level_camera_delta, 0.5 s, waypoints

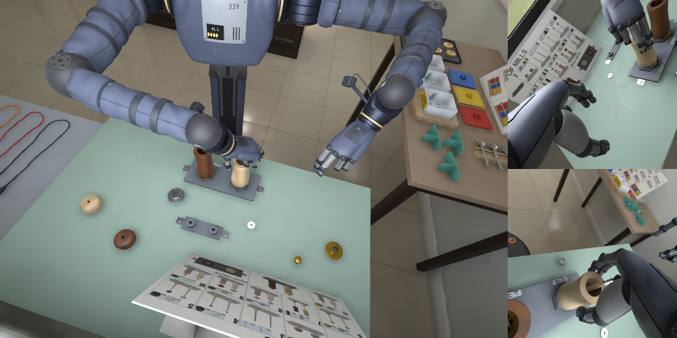R 14 584 408, 0 100 0, 89 0 45, 58, tips 15 10 124, 24 83 125, 6 83 125, -10 40 66, -22 39 59. L 251 518 378, 0 100 0, 76 0 65, 66, tips 15 -6 124, 24 -87 125, 7 -87 126, -10 -40 66, -21 -39 60. Base. Camera 711, 7 83 55, 100 -9 0

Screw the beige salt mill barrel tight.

R501500501500375500501t500501500i500500500m500500500r500500500l500500500 L501500500500500500501t501500500i500499500m500500500r500500500l500500500 B500500500
